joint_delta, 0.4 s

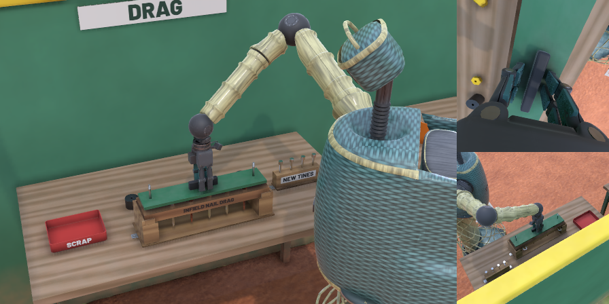R joints 128 44 34 118 -76 -55 18, 643 -255 932, -1 0 -100, -62 78 1, 44. Torso joints 670. Camera 27 1431 2116, 25 -82 -51, -96 -29 0

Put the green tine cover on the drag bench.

R499500499500498502501460
